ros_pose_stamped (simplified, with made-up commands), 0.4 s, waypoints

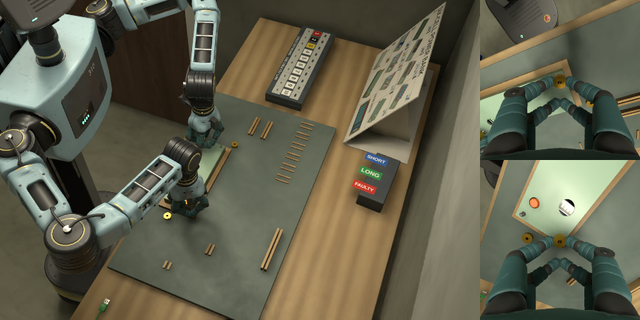R 414 -136 62, 0 0 -100, 89 46 0, 13, tips 18 -15 130, 19 14 131, -19 6 127, -19 -6 127. L 391 88 61, 0 0 -100, 49 87 0, 13, tips 18 14 130, 19 -15 131, -19 -6 127, -19 7 127. Base. Camera 716 -782 1199, -15 58 -80, 97 25 0
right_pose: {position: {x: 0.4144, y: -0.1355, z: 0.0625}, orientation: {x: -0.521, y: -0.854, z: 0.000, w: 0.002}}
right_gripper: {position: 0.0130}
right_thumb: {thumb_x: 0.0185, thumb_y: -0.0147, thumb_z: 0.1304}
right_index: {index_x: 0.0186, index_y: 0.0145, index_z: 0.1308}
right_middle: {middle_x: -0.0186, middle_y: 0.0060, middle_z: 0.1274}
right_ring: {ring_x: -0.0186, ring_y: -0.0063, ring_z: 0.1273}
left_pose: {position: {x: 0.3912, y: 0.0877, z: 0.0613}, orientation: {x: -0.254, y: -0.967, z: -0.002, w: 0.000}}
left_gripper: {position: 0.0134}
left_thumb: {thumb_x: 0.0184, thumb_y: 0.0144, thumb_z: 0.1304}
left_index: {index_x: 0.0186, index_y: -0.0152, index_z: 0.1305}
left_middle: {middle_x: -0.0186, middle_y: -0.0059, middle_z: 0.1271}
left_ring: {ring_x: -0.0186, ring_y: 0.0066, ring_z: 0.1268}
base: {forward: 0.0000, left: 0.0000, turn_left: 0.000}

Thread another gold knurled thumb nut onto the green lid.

right_pose: {position: {x: 0.3955, y: -0.1350, z: 0.0619}, orientation: {x: -0.870, y: -0.492, z: 0.000, w: 0.002}}
right_gripper: {position: 0.0000}
right_thumb: {thumb_x: 0.0186, thumb_y: -0.0054, thumb_z: 0.1270}
right_index: {index_x: 0.0186, index_y: -0.0026, index_z: 0.1238}
right_middle: {middle_x: -0.0186, middle_y: 0.0002, middle_z: 0.1247}
right_ring: {ring_x: -0.0186, ring_y: -0.0004, ring_z: 0.1246}
left_pose: {position: {x: 0.3767, y: 0.0776, z: 0.0608}, orientation: {x: -0.693, y: -0.721, z: -0.002, w: 0.001}}
left_gripper: {position: 0.0000}
left_thumb: {thumb_x: 0.0185, thumb_y: 0.0050, thumb_z: 0.1264}
left_index: {index_x: 0.0186, index_y: 0.0015, index_z: 0.1236}
left_middle: {middle_x: -0.0186, middle_y: -0.0003, middle_z: 0.1248}
left_ring: {ring_x: -0.0186, ring_y: 0.0015, ring_z: 0.1246}
